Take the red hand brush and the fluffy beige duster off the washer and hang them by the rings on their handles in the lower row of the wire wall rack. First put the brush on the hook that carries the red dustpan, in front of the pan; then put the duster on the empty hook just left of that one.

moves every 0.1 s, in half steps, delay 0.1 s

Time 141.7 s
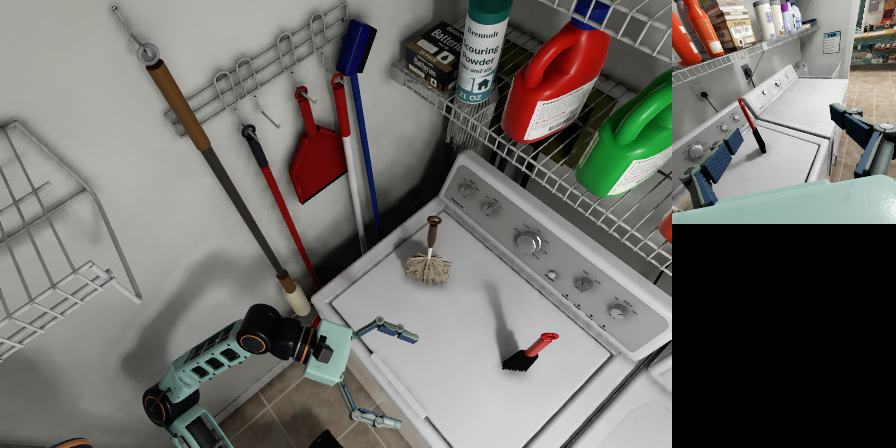C560 R502701282592528473473494404138e374738280

hold
R513498505
R529496511500500500497
R553494519503494506500
R570490526505486512490
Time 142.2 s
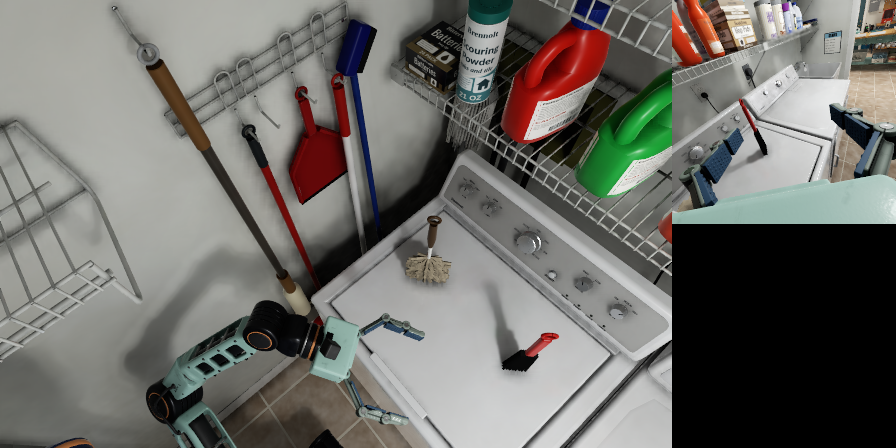C560 R507700284592529473474494404136e377736282

R581488529509480516500
R585488534510474520490e556390473
R585488534512472522500e561382458
R578492529512470522487e566390451
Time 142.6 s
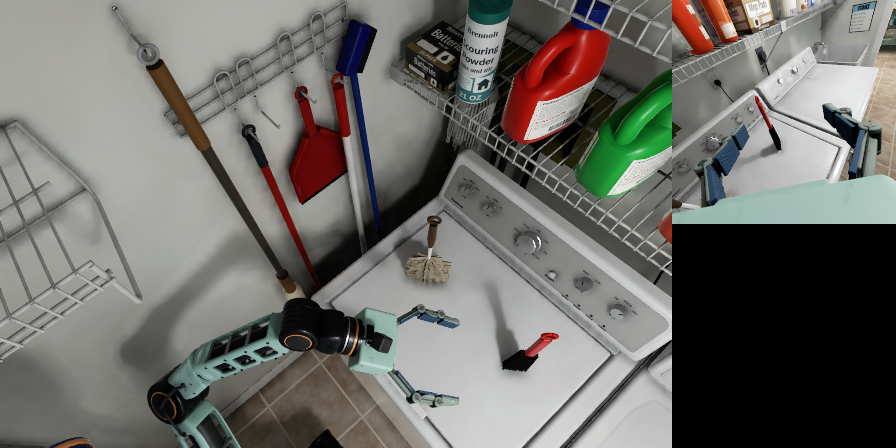C560 R525698291590543489489498401120e388718280

R571494527513470520500e569400445
R564494523513470520485e572410440
R561494520512468519500
R560498518513466518484
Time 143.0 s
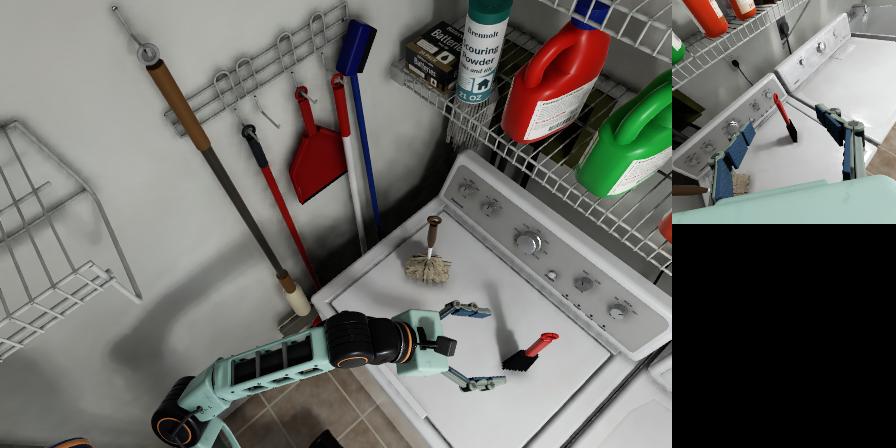C560 R540697296581557512510507401100e404696269

R556500517513466515500
R552500515515466513484
R549504512517466509500
R548506511515464505487
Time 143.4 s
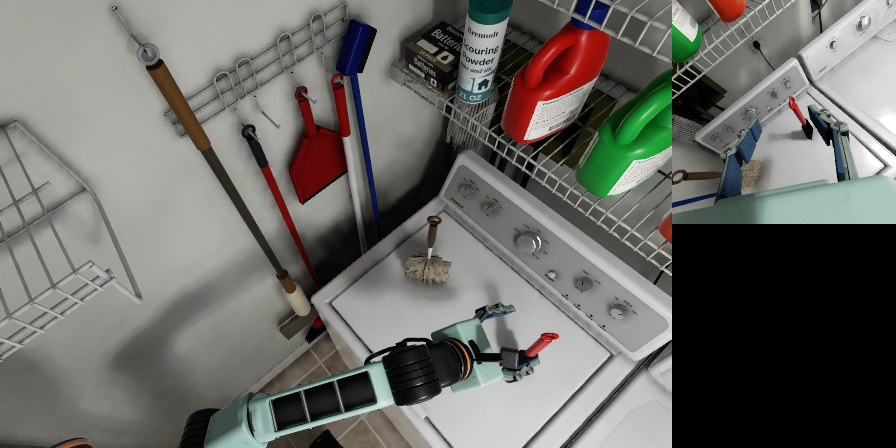C560 R552697300568564536532519407078e422682254

R544508506516464499500
R539510505517466495493
R532512503517466492500
R531516499518468487500
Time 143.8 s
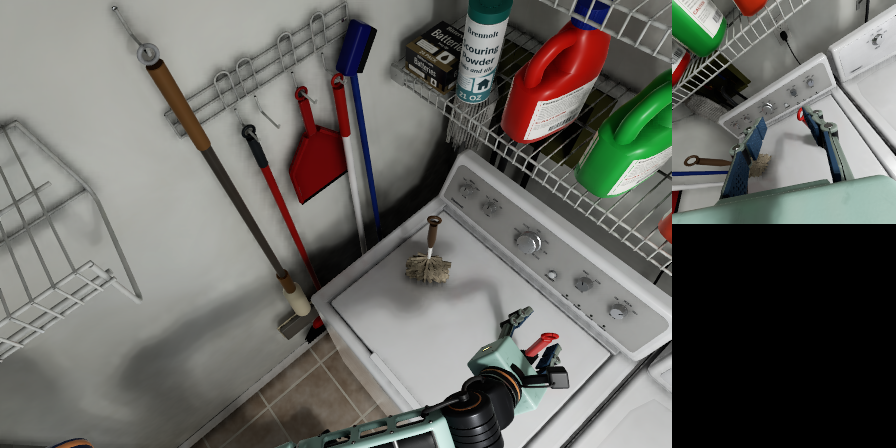C560 R562699301554557562558529424065e440675237

R527520494518470484500
R523524493518472481500
R520528492518474478500
R515530489518476475497
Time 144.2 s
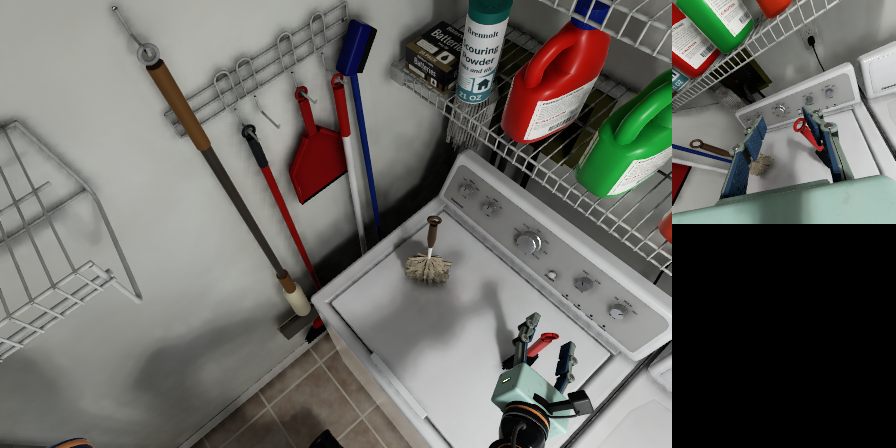C560 R567703300546543578574529440065e446676235

R513532485518478475497
R511534482518478475500
R508538482518480475500
R505542479518480473500
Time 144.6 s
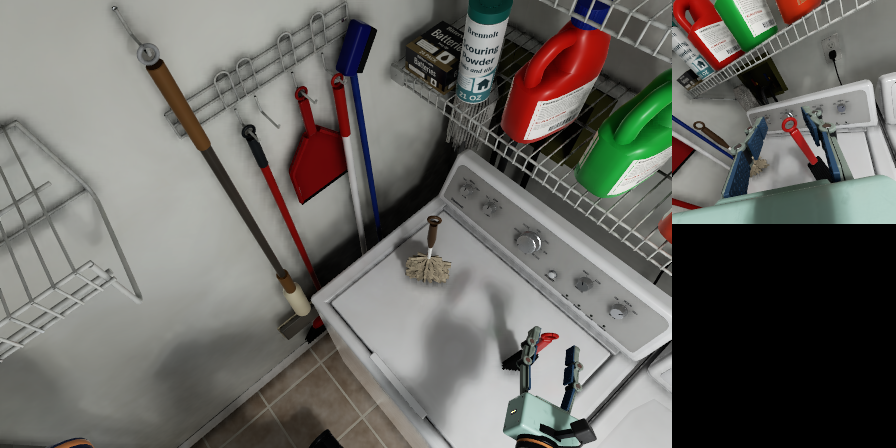C560 R569711297538523590588521457062e455678238

R503548476517480474500
R500556473517480474500
R497554473515480478500
R494554473514484482500e570546515
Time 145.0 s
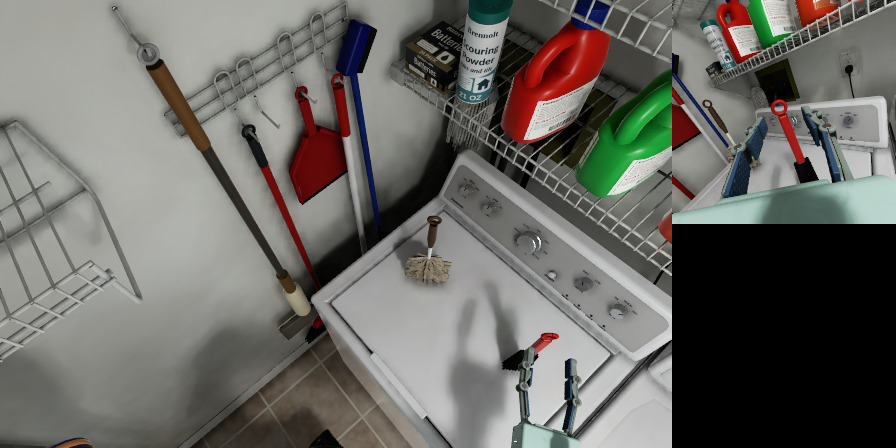C560 R570722291527504596596508473062e469685242

R494548476511488485500
R495536483506492492500
R496522490
R497508497500498500500
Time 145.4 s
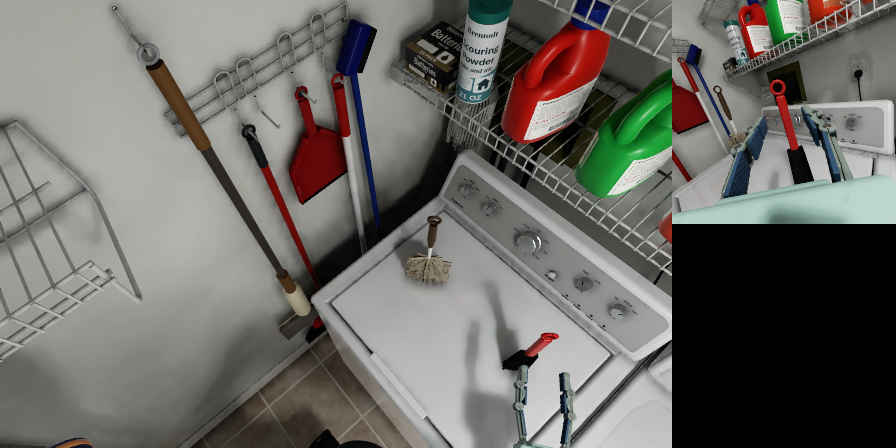C560 R569731286519495598598501481062e481693243

hold
R500500500
hold
R502502509
R505502523501500499494
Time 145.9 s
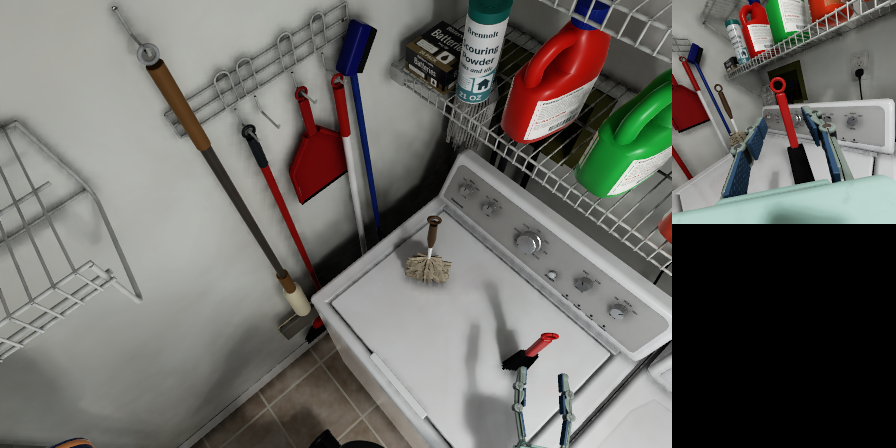C560 R568731286519496598598500481062e482694243

R507502537
R508500544501500499482
R508500547
R509500546500500500491
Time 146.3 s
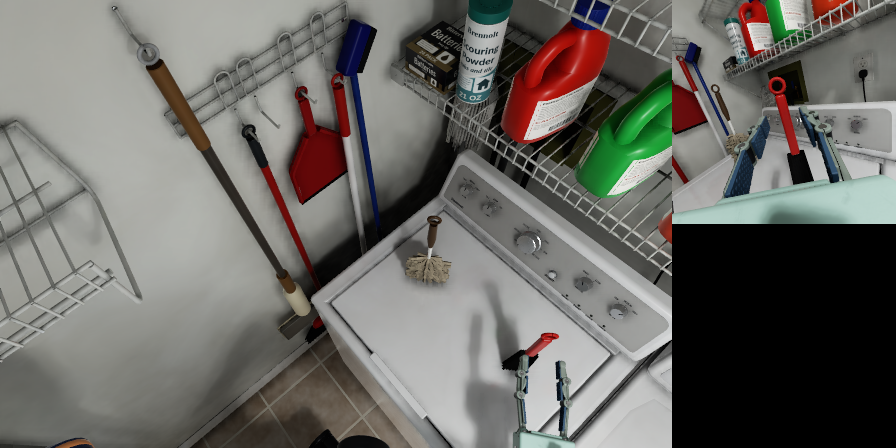C560 R570731293518494598598500481050e482695246

R508498539
R506498530
R503498519
hold
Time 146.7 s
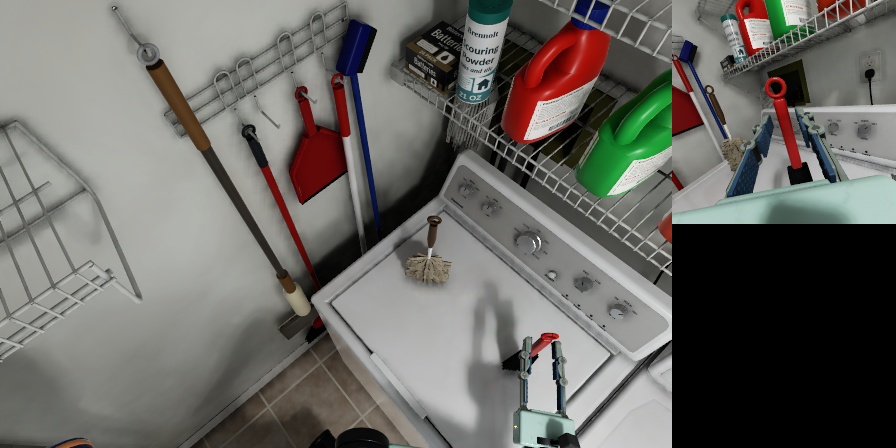C560 R571731303518494598598500482041e482696249

hold
R500500500500500500460
R500500500
hold
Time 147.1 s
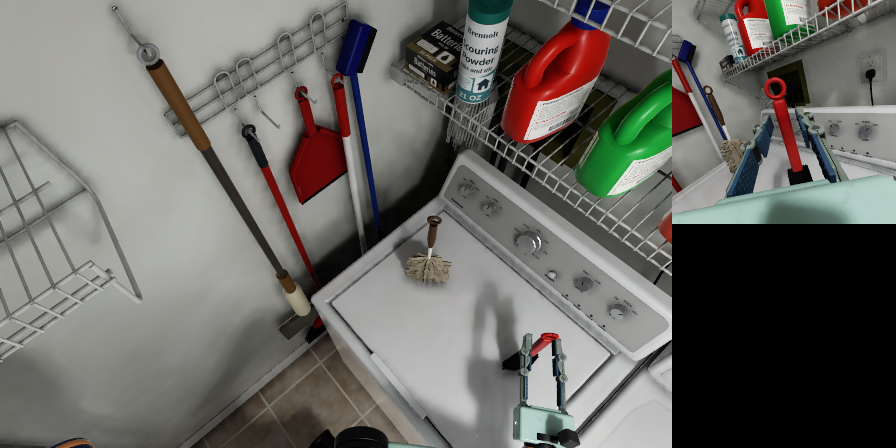C560 R572731303518494598598500482039e482696249

hold
hold
hold
hold
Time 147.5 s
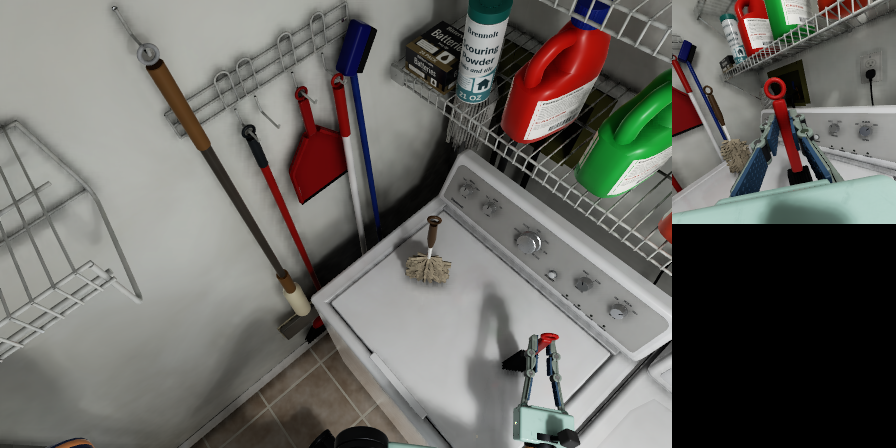C560 R572731303518494598598500482019e482696249

hold
R500498500
R500492500e498492504
R500480500e498482504
R500470500e499468501
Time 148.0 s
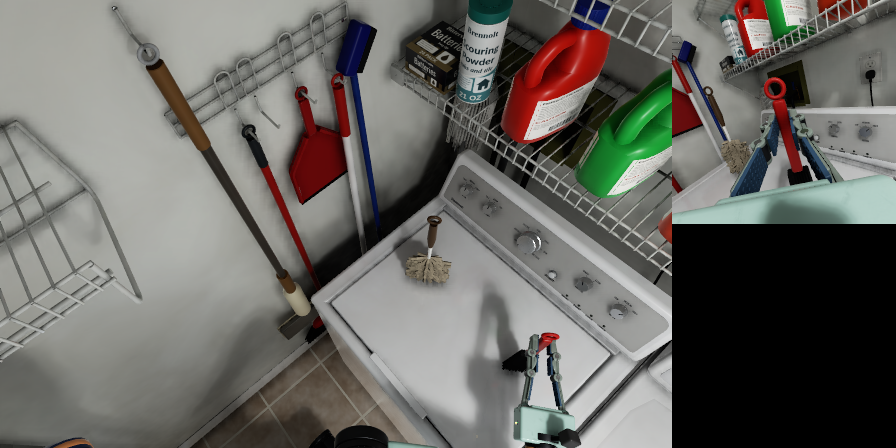C560 R572729303518494598598500482018e482694249

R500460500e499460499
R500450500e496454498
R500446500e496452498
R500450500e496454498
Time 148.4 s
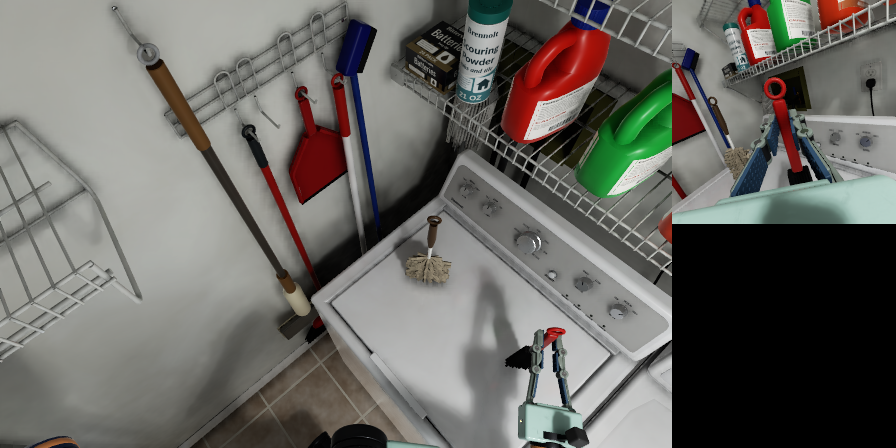C560 R572720303518494598598500482018e481687249

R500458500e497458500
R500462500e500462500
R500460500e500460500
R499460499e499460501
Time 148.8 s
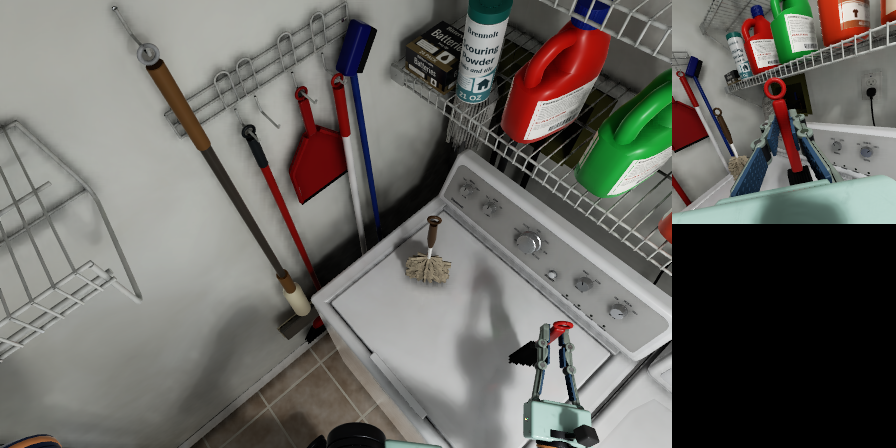C560 R572710303518494598598500482018e481678249

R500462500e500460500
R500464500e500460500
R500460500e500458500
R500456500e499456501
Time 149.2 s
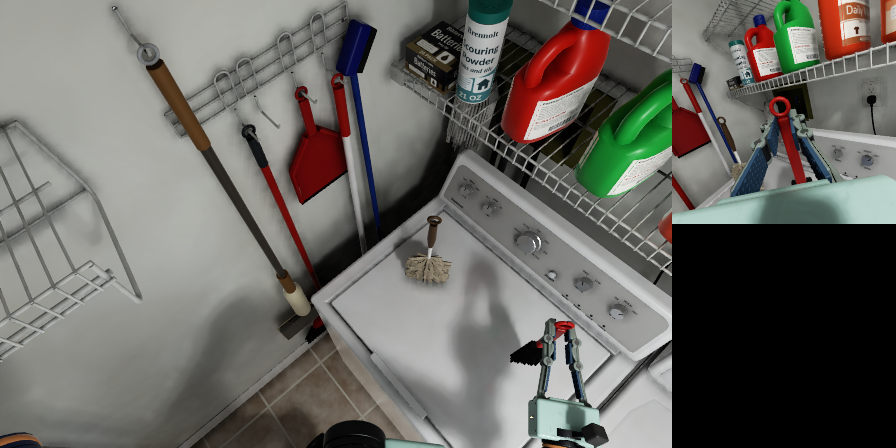C560 R572702303518494598598500482018e481669249

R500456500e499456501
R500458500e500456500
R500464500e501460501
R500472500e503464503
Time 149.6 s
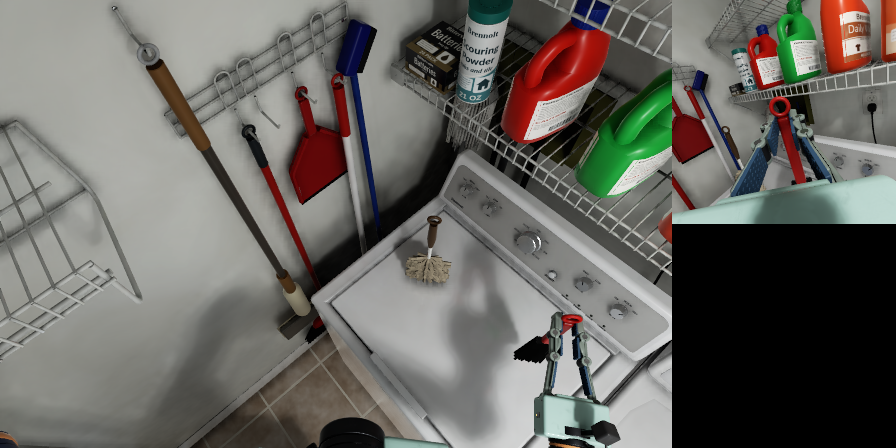C560 R572692303518494598598500482018e481659249

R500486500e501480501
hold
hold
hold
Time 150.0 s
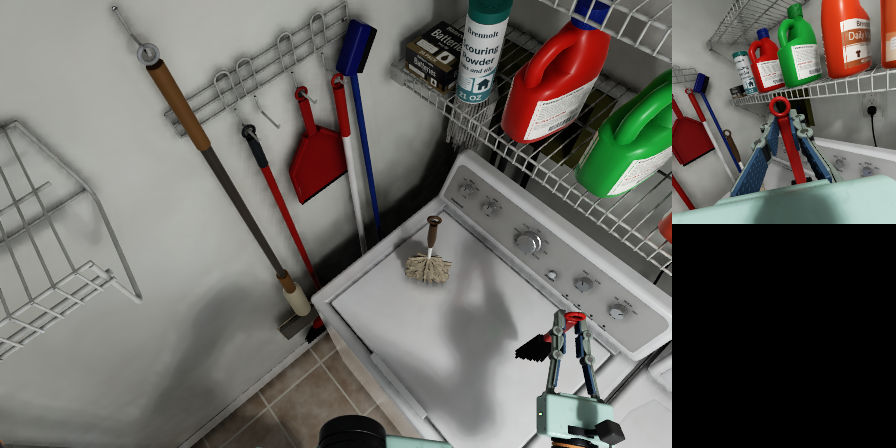C560 R572690303518495598598500482018e482655249

hold
hold
R484488504
R467476508
R448462515
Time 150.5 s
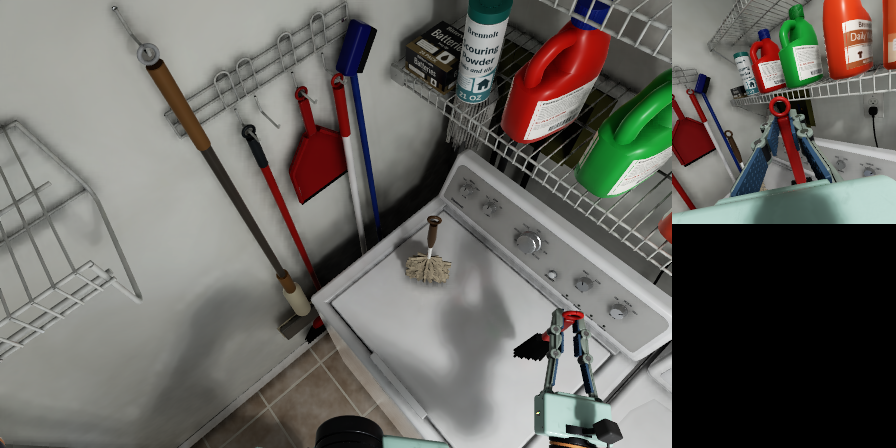C560 R570688303518494598598500482018e480654249

R437456517
R425452522497500500500
R417446527496500498500
R412446531492500497500
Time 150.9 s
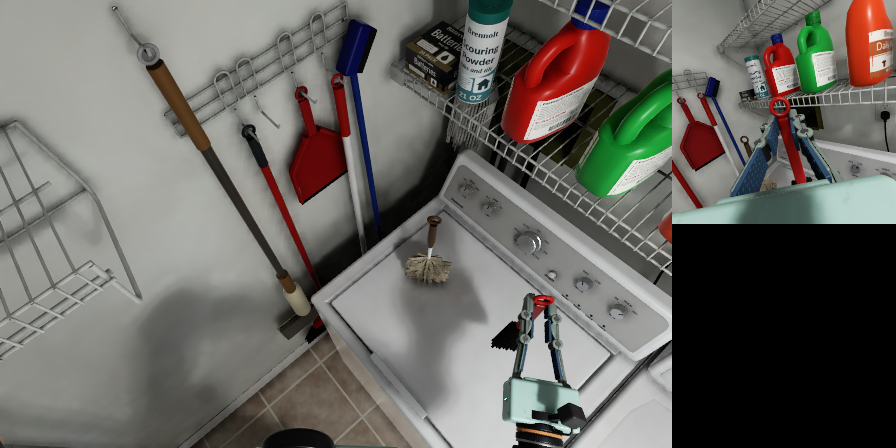C560 R555679308519495598598499481018e466644245

R414450533487502495500
R416452536486502494500
R413454538486500494500
R412456543485500495500
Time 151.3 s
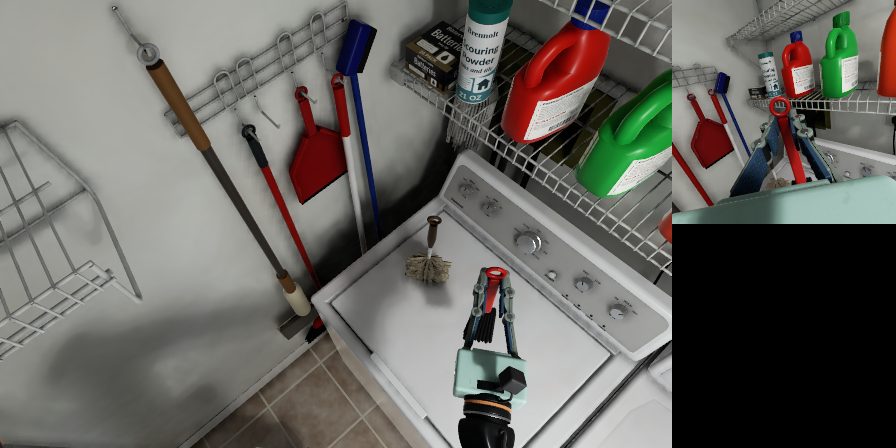C560 R536668316521503598598493479018e445633228

R413458544483500494500
R414460546483500494500
R417464548483500494500
R418466553483496494500
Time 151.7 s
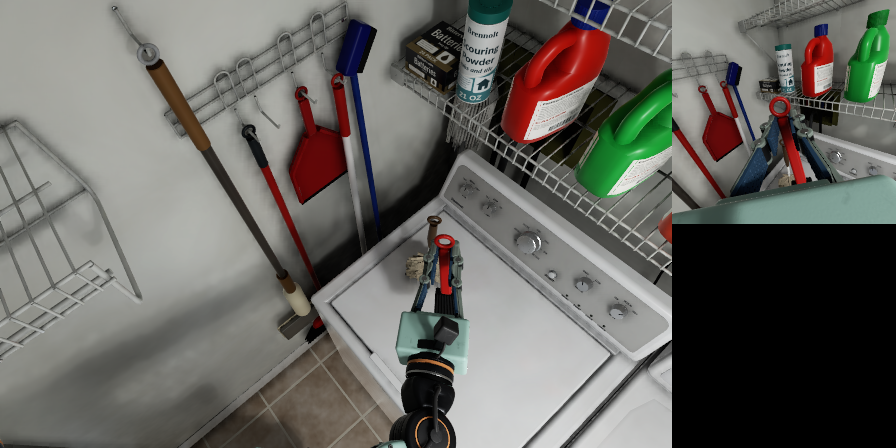C560 R516659325522515596597486480018e434631206

R419466557483494494500
R419470563483492496500
R422474563483490496500
R423478567485488498500
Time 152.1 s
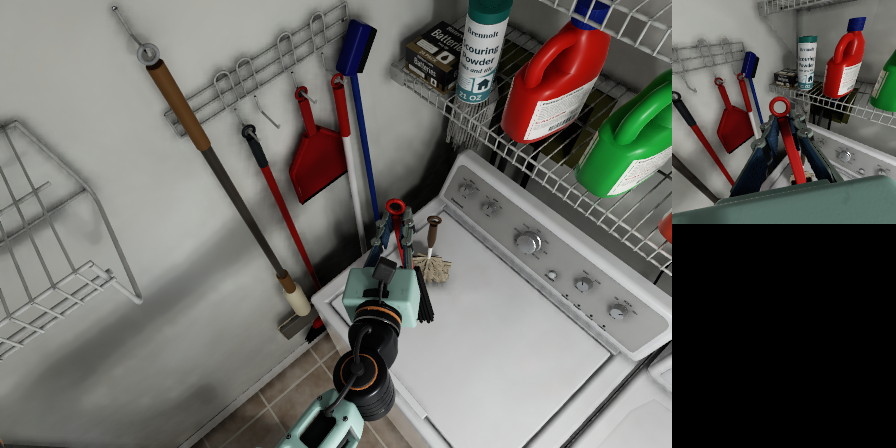C560 R498652338519526595597480487018e431632202

R424480574485484498500
R428484579484482501500
R434488582484480501500
R439492585486476502500
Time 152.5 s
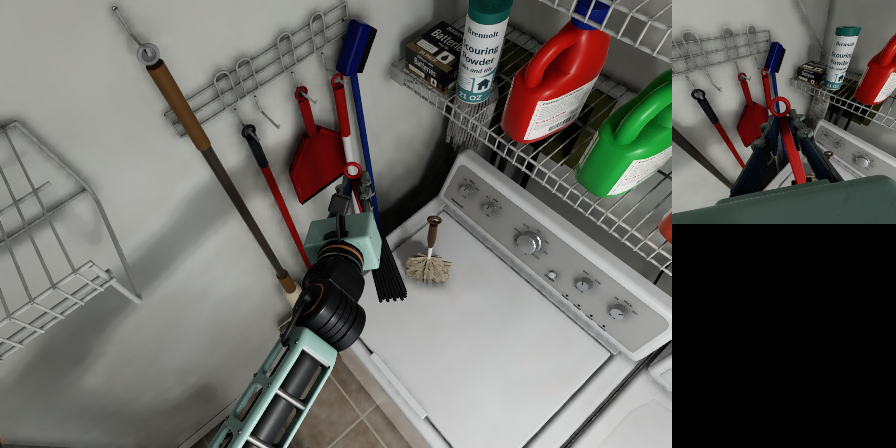C560 R482647355508538592598478501018e433631213

R445498591487474504500
R454504596488474505500
R460508599488474505500
R471512599491478505500
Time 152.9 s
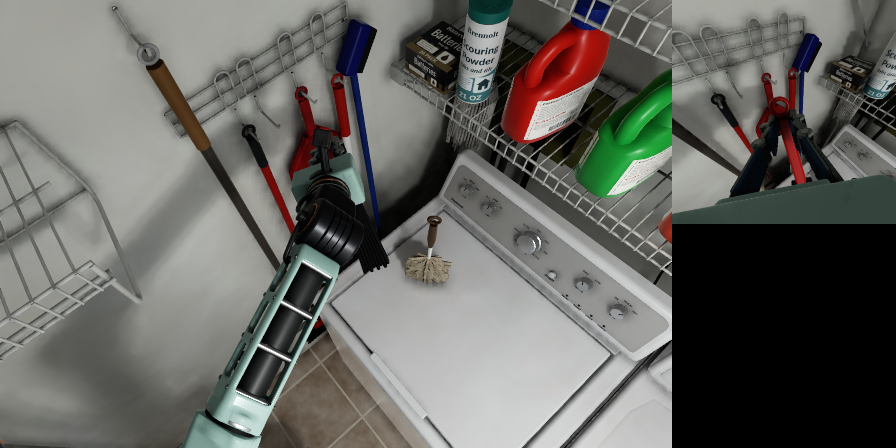C560 R471648375489549586596482522018e440634235

R483514597493482504500
R493516585497488503500
R501514569
R503506548
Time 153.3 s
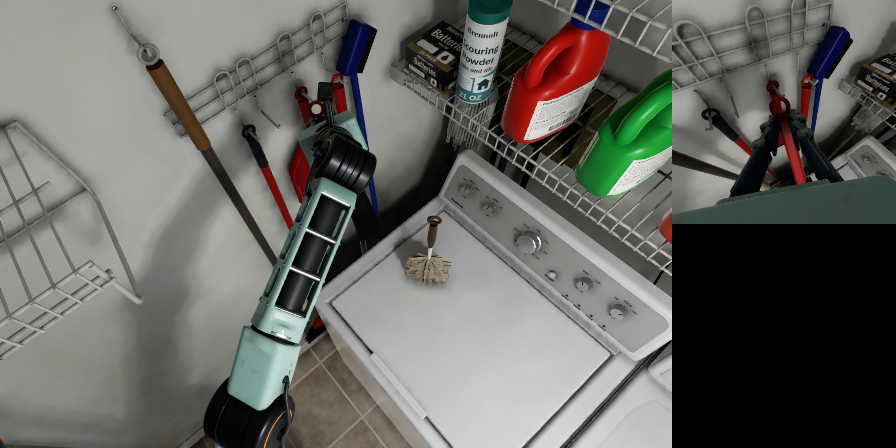C560 R468652395478554581593487534018e449646262

R503504533
R502504517
R501500504500500500500
hold
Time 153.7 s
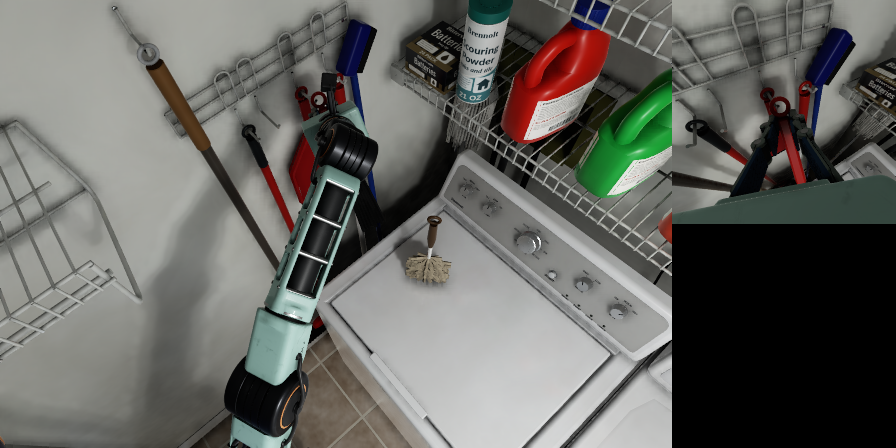C560 R468653401478553582593487534018e452654271

hold
R499502501
R498502504504496502500
R500504506510494505500
